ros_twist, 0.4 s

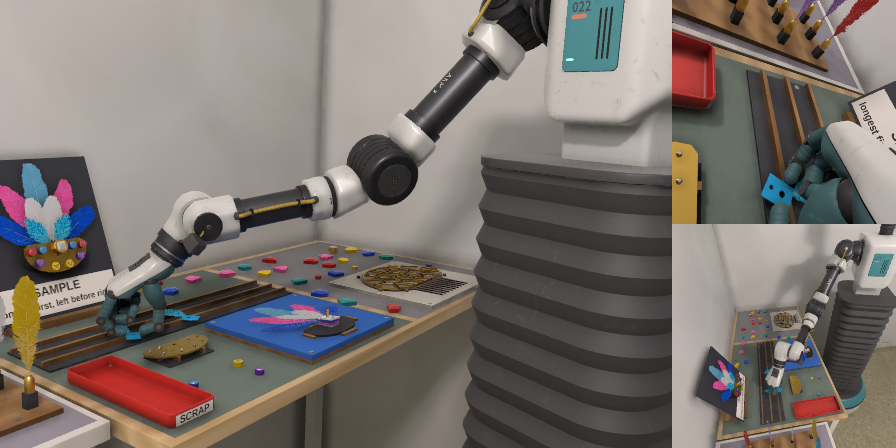R 557 -451 8, 0 0 -100, 97 -25 0, 9, tips 17 30 107, 18 63 108, 6 44 74, -10 40 66, -21 39 59. Base. Camera 883 578 391, -56 -81 -18, -82 56 4

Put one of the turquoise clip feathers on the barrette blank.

twist: {linear: {x: 0.000, y: 0.000, z: 0.000}, angular: {x: 0.00, y: 0.00, z: 0.00}}
gripper: {position: 0.000}
thumb: {thumb_x: 0.002, thumb_y: 0.005, thumb_z: -0.005}
index: {index_x: 0.003, index_y: -0.006, index_z: -0.005}
middle: {middle_x: 0.002, middle_y: 0.000, middle_z: -0.006}
ring: {ring_x: 0.000, ring_y: -0.002, ring_z: -0.004}
little: {little_x: -0.001, little_y: 0.000, little_z: -0.005}
cmd_vel: {linear: {x: 0.000, y: 0.000}, angular: {z: 0.000}}
